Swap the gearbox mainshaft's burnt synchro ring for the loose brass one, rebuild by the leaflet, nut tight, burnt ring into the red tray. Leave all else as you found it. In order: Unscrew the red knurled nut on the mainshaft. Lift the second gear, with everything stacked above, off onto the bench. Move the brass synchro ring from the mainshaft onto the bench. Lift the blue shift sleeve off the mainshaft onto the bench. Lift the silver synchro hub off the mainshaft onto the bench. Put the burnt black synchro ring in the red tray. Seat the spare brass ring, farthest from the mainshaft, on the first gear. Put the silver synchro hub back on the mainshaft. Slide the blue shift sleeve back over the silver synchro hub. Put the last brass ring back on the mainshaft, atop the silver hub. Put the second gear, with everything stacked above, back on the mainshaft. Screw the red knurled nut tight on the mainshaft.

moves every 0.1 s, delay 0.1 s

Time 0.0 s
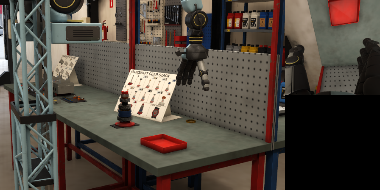C510 R557557686500600500457500590152t500408676i530590678m500590678r470590678e512382676

hold
Ri500503499r500503499
Ri500513494r500513494
Ri500520490r500520490
Ri500527483r500527483
Ri500521485r500521485
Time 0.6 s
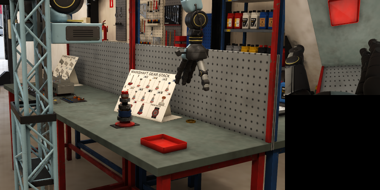C510 R557557686500600500457500590152t500407676i530611668m500590678r470611668e512382676

Ri500513490r500513490
Ri500507494r500507494
hold
hold
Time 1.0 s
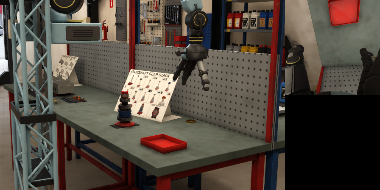C510 R557557686500600500457500590152t500407676i530624657m500590678r470624657e512382676

R497500503500502500500t500504500m500497500
R493500508500504500500t500507500m500493500
R485499518500509500500t500510500m500490500
R477499527500514500500t500510499m500490499
R471499534500518500500t500509499m500490499
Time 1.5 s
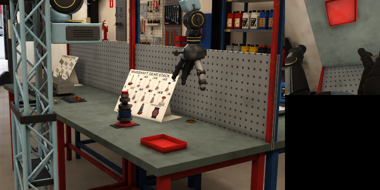C510 R553557691500600501466500594141t500416676i530625657m500581679r470625657e510380683

R469499537500519500500t500508500m500490500
R469499537500519500500t500507500m500490500
R469499536500519500500t500507500m500490500
R469499536499519500500t500507500m500489500
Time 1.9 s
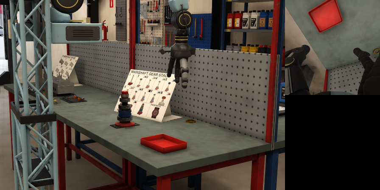C510 R542557705501600501490499599121t500425676i530625657m500569678r470625657e505378694

R469499537500519501500t500507500m500489500
R469499537500519501500t500508500m500489500
R469499536500519500500t500508500m500489500
R468500536500519500500t500509499m500489500
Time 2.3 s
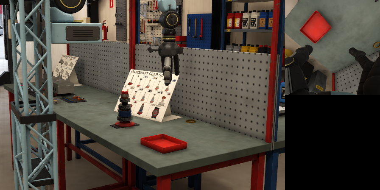C510 R527556722500600500522500598097t500434676i530625657m500554678r470625657e495376714

R469500537500519500500t500509499m500489500
R469499537500519500500t500509500m500488500
R469499537500519500500t500509500m500489500e470499535
R469499537500519500500t500509500m500495500e469500534
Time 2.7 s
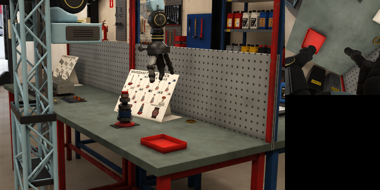C510 R514556737501600500549500587073t500444676i530625657m500540678r470625657e484375728

R469499537500519500500t500510500m500496500e468500533
R469499536500519500500t500511500e467501531
R469500536500519501500t500512500e464501531
R469500537501519501500t500503500i500499501m500494499r500499501e462503530
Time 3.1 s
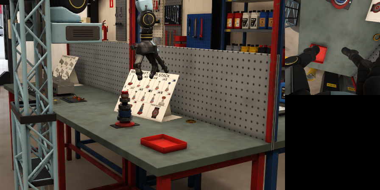C510 R500556752501600500572500570057t500455676i530625657m500535678r470625657e469376742

R469499537501519500500t500512497i500494505m500478494r500494505e460503528
R469499537500519500500t500502500i500500501m500501500r500500501e458503526
R469499536500519500500t500502500m500504501
R470499536500519500500t500500501m500511503
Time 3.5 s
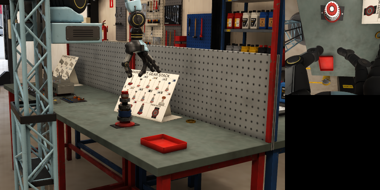C510 R487556768500600500588500547041t500463675i530622659m500527676r470622659e452377753

R471499535500518499500m500505501
R475500529500515500500i500501499r500501499
R482500520500510500500
R492499510500505500500
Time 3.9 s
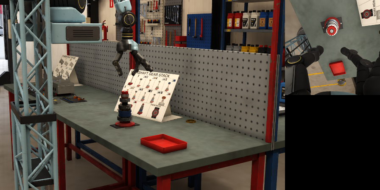C510 R475556781500600500597500524048t500463676i530624657m500534678r470624657e436380760

R497499503501502500500
hold
hold
R501500500500502500500
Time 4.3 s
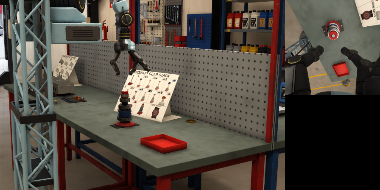C510 R474555782500600500598500521048t500463676i530624657m500534678r470624657e435380760

R500500500500511500500
R500500500500522500500
R500500499500536500500e478507510
R500500500500546500500
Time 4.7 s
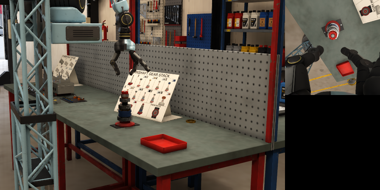C510 R474555782500600500600500499048t500463676i530624657m500534678r470624657e430381762

R499500500500550500500
R500500500500550499500
R501500499499549499500
R500500500500548500500e473513511
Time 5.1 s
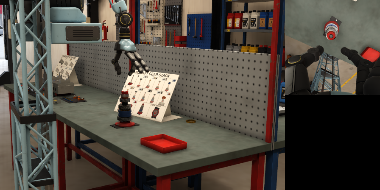C510 R474555782500600500574500432048t500463676i530625657m500534678r470625657e420386767

R500500501500547500500
R500500500500546499500
R500500500500544499500
R500500499500538500500e483511507
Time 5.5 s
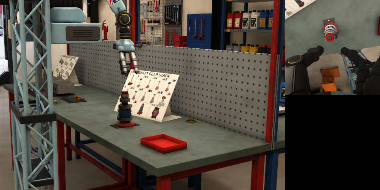C510 R474555782500600500514500401048t500463676i530625657m500534678r470625657e410390770

R500501500500530500500
R501505501500519500500
R501510501500512500500
R501517502500512500500
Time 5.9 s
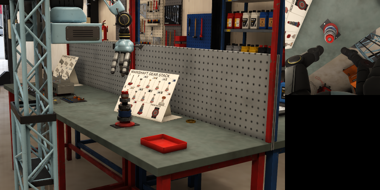C510 R474557783500600500475500403048t500463676i530625657m500534678r470625657e407395773

R500522503500514500500
R500524504500516500500
R500524503500516500500e500523514
R500524503500516500500
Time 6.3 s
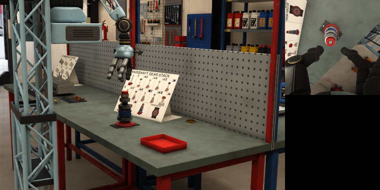C510 R474566784500600500455500411048t500463676i530625657m500534678r470625657e408404779

R500524503500515500500
R500525502500511500500
R501525501501505500500
R500521501501502500500e505517509
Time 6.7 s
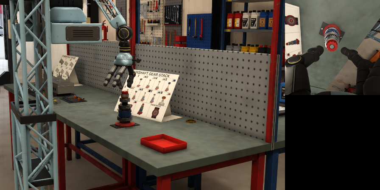C510 R474577785500600499439499421048t500463676i530625657m500534678r470625657e411412784

R500515500
hold
R500502499
hold
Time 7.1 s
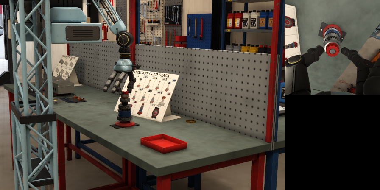C510 R474582786500600500439500421048t500463676i530625657m500534678r470625657e411416785

hold
R500500500500500499500t500501500m500498500
R499500501t500504500m500495500
hold
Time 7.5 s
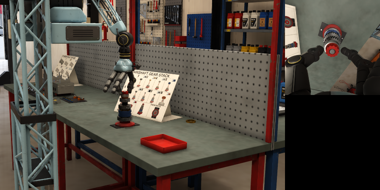C510 R474582786500600500439500421046t500464676i530625657m500533678r470625657e411416785

R498500501t500504500m500495500
Rt500504500m500495500
Rt500504500m500495500
Rt500504500m500501500
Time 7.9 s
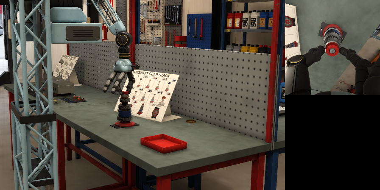C510 R473582786501600500439500421036t500468675i530625657m500528678r470625657e410416785

R500500500500498500500t500499500m500499499
R500500499500489500500t500504499i500498502m500491498r500498502
R500500499500478500500t500505498i500496504m500489497r500496504e502499500
R501500499500468500500i500494505r500494505
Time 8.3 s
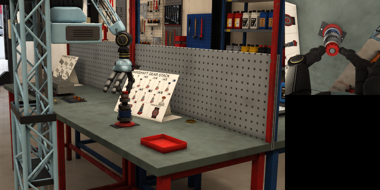C510 R473582786501600500447500415033t500469676i530624658m500526678r470624658e411416785

R501500499500462500500t500507498i500493505m500490497r500493505e502500500
R501500499500459500500t500507498i500495504m500489497r500495504
R501500500500457500500t500508498i500496503m500488496r500496503e502499499
R501500500500457500500t500509498m500487496r500497503
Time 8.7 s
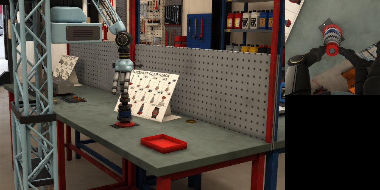C510 R473582786501600500500500400032t500470675i530617663m500525677r470617663e412415785

R502500500500458500500t500509498i500497502m500485496r500497502e503499500
R501500500500458500500t500510497i500497502m500484495r500497502
R501500500500457500500t500511497i500497502m500483495e503499500
R500500500500457500500t500512496i500496503m500482494r500497502
